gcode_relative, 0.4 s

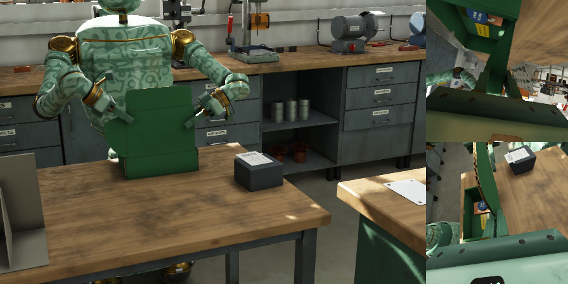R 608 -98 207, 3 77 -64, 100 -4 0, 3. L 605 92 171, -4 -86 -52, 100 -4 0, 30. Base. Camera 2147 -378 644, -89 32 -32, 35 94 -2

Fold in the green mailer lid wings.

T1 G91 G1 X0.0 Y0.0 Z0.0 A0.0 B0.0 C0.0 S0.5
T2 G91 G1 X2.9 Y-8.6 Z-0.4 A0.1 B0.1 C-0.4 S0.2
